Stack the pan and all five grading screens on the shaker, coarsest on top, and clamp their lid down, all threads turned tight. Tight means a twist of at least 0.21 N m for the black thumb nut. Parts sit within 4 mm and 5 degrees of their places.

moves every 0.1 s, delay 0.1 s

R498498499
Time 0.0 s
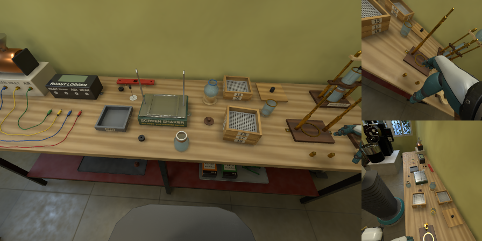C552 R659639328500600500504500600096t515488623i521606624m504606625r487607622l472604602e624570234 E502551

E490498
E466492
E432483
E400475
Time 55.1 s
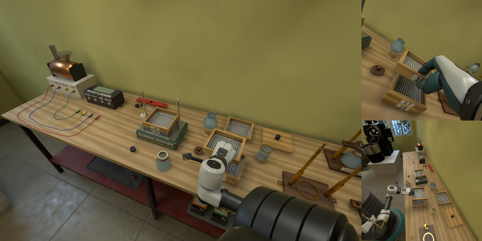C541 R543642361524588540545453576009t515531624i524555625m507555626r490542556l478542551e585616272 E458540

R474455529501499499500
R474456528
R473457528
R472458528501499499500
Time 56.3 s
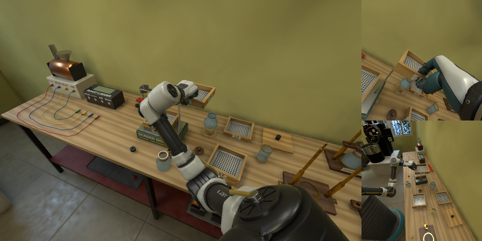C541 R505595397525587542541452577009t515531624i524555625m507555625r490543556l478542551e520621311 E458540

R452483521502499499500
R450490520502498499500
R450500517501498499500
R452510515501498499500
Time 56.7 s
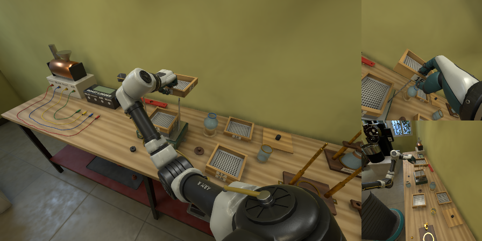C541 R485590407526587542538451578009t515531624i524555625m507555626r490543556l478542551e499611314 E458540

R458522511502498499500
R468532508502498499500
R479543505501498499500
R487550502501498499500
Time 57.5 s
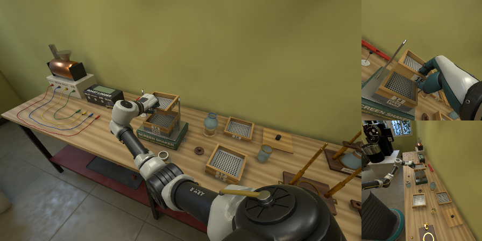C541 R467624413526586544534449579009t515531624i524555625m507555625r490543556l478542551e491611308 E458540

R502527497
R501517498
R501507498
R501502498
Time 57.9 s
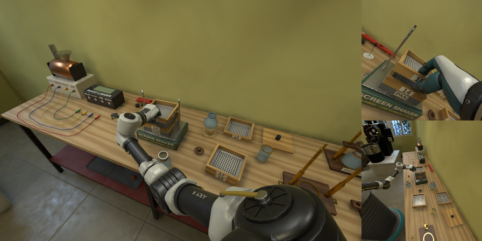C541 R468636412526586544534449579009t515531624i524555625m507555626r490543556l478542551e494614306 E458540

hold
R500498499
hold
Rt503515496m498490495
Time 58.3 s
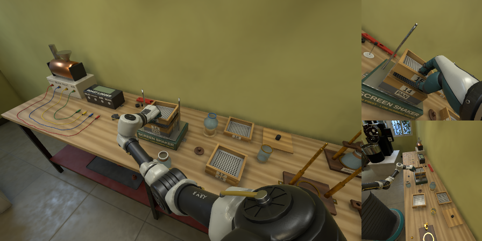C541 R468636413526586544534449579009t515531624i524555625m507555626r490543556l478542551e494614306 E458540

hold
hold
R500497497
R501496496
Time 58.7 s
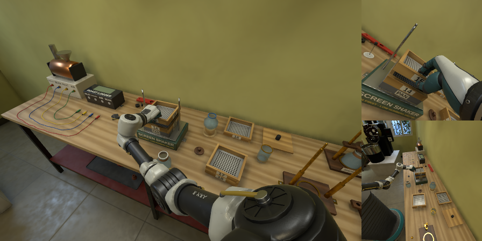C541 R468636413526586544534449579009t515531624i524555625m506555625r490543556l478542551e494614306 E458540

hold
hold
hold
R501503498500499500500
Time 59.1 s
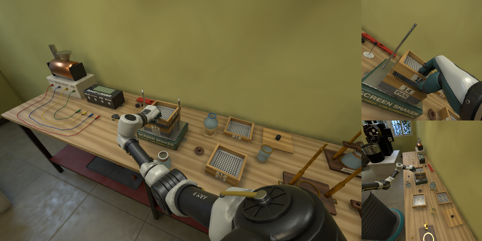C541 R468636412526586544534449579009t515531624i524555625m505555625r490543556l478542551e494615306 E458540

R503508497499498499500
R503510497
R501506498
R499503500
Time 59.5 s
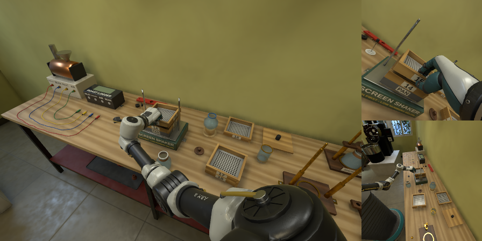C541 R469640412525586543532450581009t515531624i524555625m505555626r490543556l478542551e495616305 E458540

R497500502
R496498503
R496498503
R498499502502500502500
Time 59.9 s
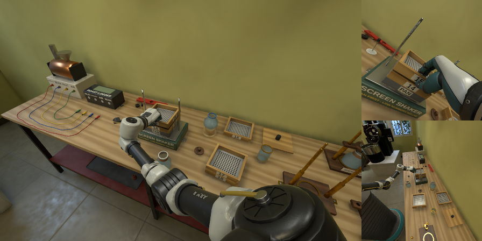C541 R468641413526586543532450581009t516531624i524555625m505555625r490543556l478542551e495615306 E458540

R501502500503500503500
R502503498504499502500t501516495i498492497
R502502498504499501500
R502500497
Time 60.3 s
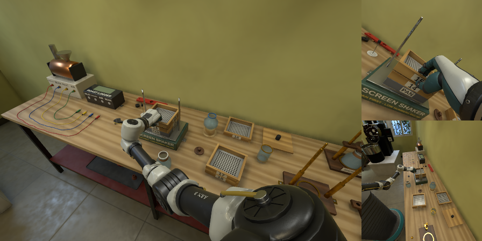C541 R468643414523586546533448579009t515531624i523555625m505554625r490543556l478542551e495615306 E458540

R502498495502500500500
R502498495
hold
hold
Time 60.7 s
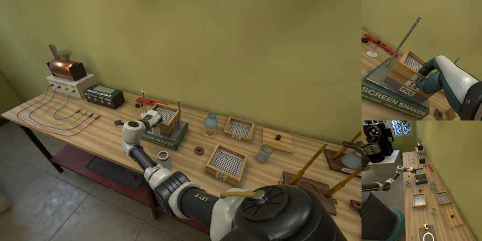C541 R468644413522585548533447578009t515531624i523555625m505555626r490543556l478542551e497617305 E458540

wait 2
R500498498500500500500t501511497i499494498m500493496
Rt500504499i500498499m500498499
Rt500499500i500501500m500501500
Rt500497500i500503500m500503500
Rt500495500i500505500m500505500
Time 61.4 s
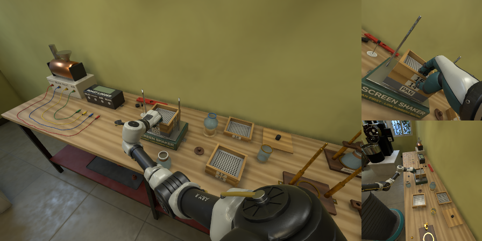C541 R468644413522585548533448578012t515530624i523557626m506556626r490543556l478542551e497617305 E458540

Rt500492500i500512500m500512499r500499502l501498502
Rt500495500i500509500r500498506l501498505
Rt500501500m500506500r500499504l500499504
R500497499t500503500r500499503l500499503
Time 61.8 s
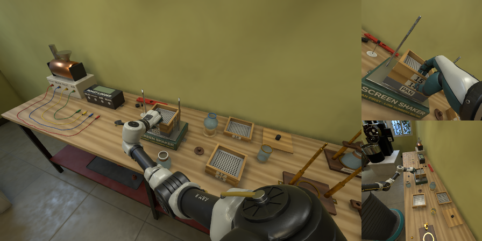C541 R468644413522585548533447578029t515523624i523567625m506567625r490541560l479540554e497617305 E458540

R500490498r500500502l500500502
R501482498m501500500
R501478498r500500502l501500502
R504477498r500500502
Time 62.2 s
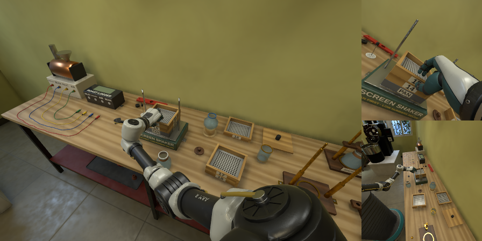C541 R469639413522585548533447578026t515526624i523567625m506568626r490541562l478540557e497617305 E458540

R513478495r500500502l500500502
R524482492499500501500r500500502l500500502
R536487488498500501500
R544490486498500501500
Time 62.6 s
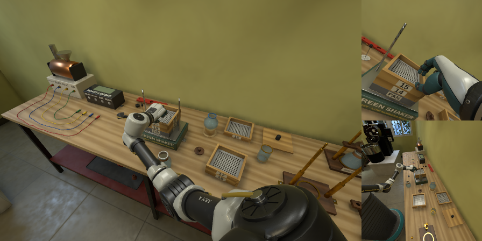C541 R476632411521586547533449579026t515526624i523567625m507568626r490541565l478539559e500620304 E458540

R550494485498501501500r500499501
R551495487498501501500
R552497488497501501500
R553498491497501501500
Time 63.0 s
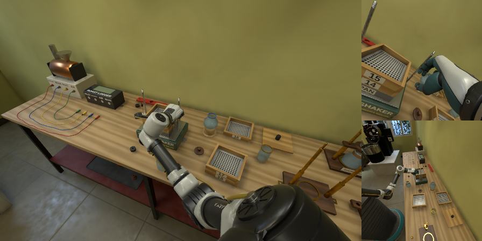C541 R496630405520587544535452580026t515526624i523567625m507568626r490540566l478539560e517627301 E458540

R553499496496501502500
R553500501496501502500
R551503508496501502500
R551508513496501502500
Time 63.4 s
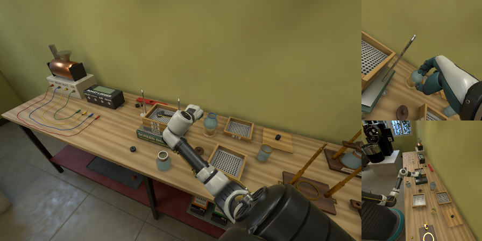C541 R518631405517590539537457583026t515526624i523567625m507568626r490540566l478539560e541626302 E458540

R548513514496501501500
R548517513497501501500
R547519512498501501500
R547519510498501501500
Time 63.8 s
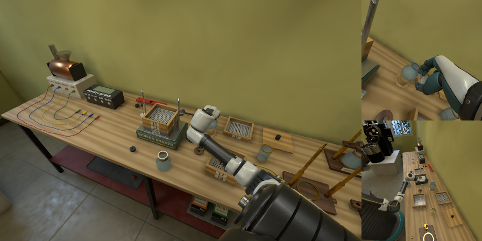C541 R539638410516593534539462584026t515526624i523567625m507568626r490540566l478539560e563616306 E458540

R547520508498501501500
R548521508
R547523508499500500500
R546523507498500501500
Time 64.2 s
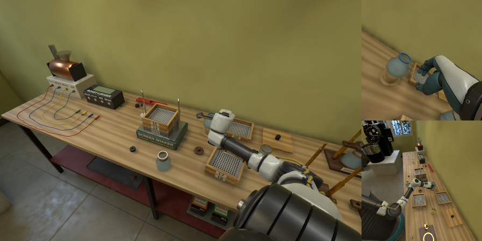C541 R559647414515594532540465585026t515526624i523567625m507568626r490540566l478539560e578605306 E458540

R545523506
R544522506
R539522505500501500500
R531519504
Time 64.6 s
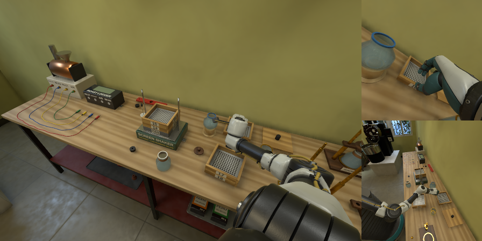C541 R578658417514594530540467585026t515526624i523567625m507568626r490540566l478539560e583601305 E458540

R520515502
R511510500
R505505500
R502501499
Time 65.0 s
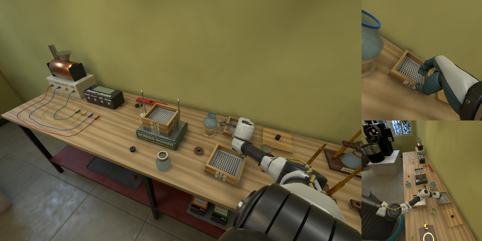C541 R586664418514594530541467585026t515526624i523567625m507568626r490540566l478539560e580604305 E458540

R500499499
hold
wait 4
R499499499
R498499499
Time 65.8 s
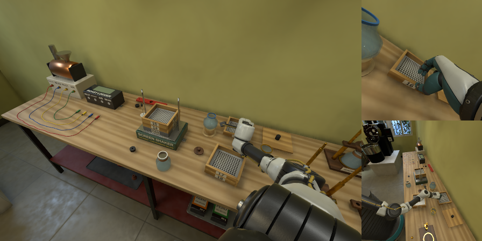C541 R586665419514594530541467585026t515526624i523567625m507568626r490540566l478539560e579604306 E458540

hold
hold
hold
R498504501499500500500
R497511504
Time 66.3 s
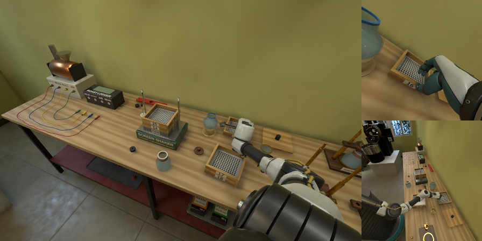C541 R586665419514594530541467585026t515526624i523567625m507568626r490540566l478539560e579605306 E458540

R497517504
R497519502
R498517500
R498512499
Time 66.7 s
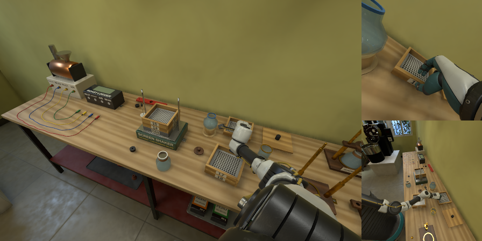C541 R585672420514595529541468585026t515526624i523567625m507568626r490540566l478539560e571610308 E458540

R499505498
hold
hold
hold
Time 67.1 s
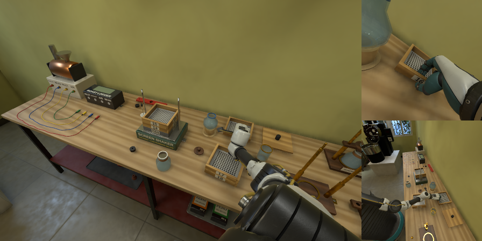C541 R585676420514595529541468585026t515526624i523567625m507568626r490540566l478539560e567612309 E458540

hold
R500497499
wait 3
Rt500505500i500495500m500494500
hold
Ri500495500m500494500
Rt500504500i500495500m500494500
